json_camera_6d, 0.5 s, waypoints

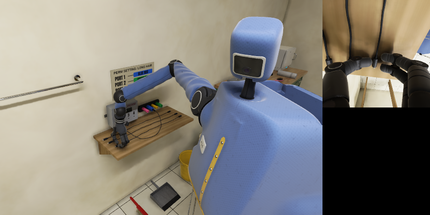R -299 264 1416, -11 92 37, 76 32 -57, 20, tips 0 -22 159, 15 21 160, -15 21 160. Base. Camera 1778, 3 -89 -45
{"arm": {"position": [-0.299, 0.264, 1.416], "rotation": [0.641, -0.215, 0.737, 0.760, 0.315, -0.569], "gripper": 0.020, "thumb": [0.000, -0.022, 0.159], "index": [0.015, 0.021, 0.160], "middle": [-0.015, 0.021, 0.160]}, "base": [0.000, 0.000, 0.000]}

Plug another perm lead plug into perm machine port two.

{"arm": {"position": [-0.299, 0.273, 1.421], "rotation": [0.644, -0.225, 0.732, 0.758, 0.317, -0.570], "gripper": 0.020, "thumb": [0.000, -0.022, 0.159], "index": [0.015, 0.021, 0.160], "middle": [-0.015, 0.021, 0.160]}, "base": [0.000, 0.000, 0.001]}
